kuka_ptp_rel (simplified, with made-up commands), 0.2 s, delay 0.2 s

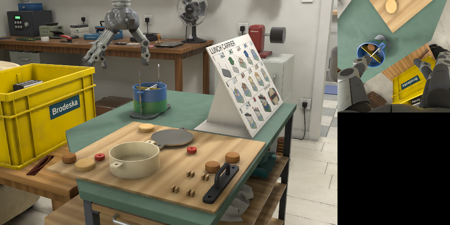R joints 2 64 12 41 -38 90 -72, 818 29 206, 1 0 -100, 62 78 1, 117, tips 0 -74 176, 30 119 162, 0 66 178, -30 122 160. Torso joints 759. Base. Camera 59 1044 415, 48 -83 -30, -87 -50 -2

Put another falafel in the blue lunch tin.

PTP_REL {A1 -4.06, A2 -0.57, A3 0.16, A4 1.03, A5 -0.13, A6 -2.16, A7 2.81}
GRIP(88.6)
SET_thumb({thumb_x 0.0, thumb_y 5.4, thumb_z 0.0})
SET_middle({middle_x 0.0, middle_y -7.0, middle_z 0.0})
